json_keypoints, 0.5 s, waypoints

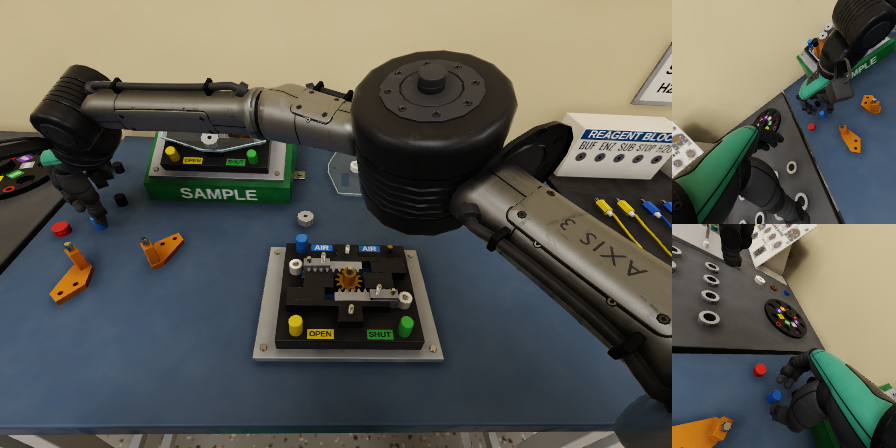R 623 210 39, 5 5 -100, 81 59 7, 27, tips 15 26 125, 23 68 125, 6 68 125, -10 40 66, -21 39 60. L 496 346 154, 0 0 -100, -99 17 0, 96, tips 15 12 123, 21 -106 124, 4 -106 125, -13 -107 122, -28 -104 102. Base. Head -16 32. Camera 176 -24 378, 69 -23 -69, -26 -96 6
{"right": {"points": [617.3, 203.7, 158.4, 604.1, 195.6, 37.1, 642.3, 223.5, 40.4], "thumb": [15.0, 25.9, 124.5], "index": [23.4, 68.5, 125.1], "middle": [6.3, 68.1, 125.4], "ring": [-10.1, 40.2, 65.9], "little": [-21.3, 38.8, 59.7]}, "left": {"points": [496.1, 345.8, 274.0, 439.1, 355.5, 153.9, 553.5, 336.2, 154.1], "thumb": [15.0, 12.1, 123.0], "index": [21.1, -105.7, 124.2], "middle": [3.9, -106.4, 125.5], "ring": [-12.5, -106.9, 121.5], "little": [-28.1, -104.4, 102.2]}, "base": [0.0, 0.0, 0.000], "head": [-0.273, 0.558]}

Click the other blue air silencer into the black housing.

{"right": {"points": [618.4, 204.1, 143.6, 612.4, 201.4, 22.9, 636.1, 218.4, 24.9], "thumb": [15.1, 36.1, 124.5], "index": [23.4, 60.4, 125.2], "middle": [6.3, 58.0, 125.5], "ring": [-10.3, 40.2, 65.6], "little": [-20.9, 38.7, 59.7]}, "left": {"points": [496.2, 345.9, 273.7, 439.2, 355.6, 153.7, 553.6, 336.2, 153.8], "thumb": [15.0, 12.0, 123.1], "middle": [3.9, -106.3, 125.5]}, "head": [-0.275, 0.556]}
